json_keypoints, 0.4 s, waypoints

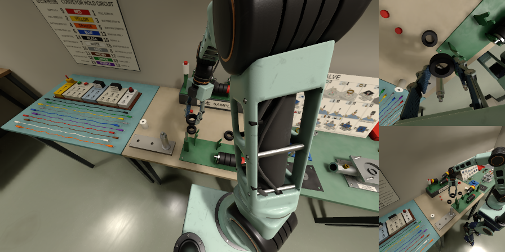R 395 222 180, -20 12 -97, -54 -84 0, 58. Base. Camera -8 151 657, 58 13 -80, 21 -98 0
{"arm": {"points": [418.6, 207.2, 296.3, 415.7, 255.1, 179.6, 373.3, 189.3, 179.9]}, "base": [0.0, 0.0, 0.000]}

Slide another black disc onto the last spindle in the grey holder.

{"arm": {"points": [343.8, 318.7, 319.1, 331.2, 362.0, 202.5, 303.0, 298.6, 202.7]}, "base": [-0.1, 0.2, 0.000]}
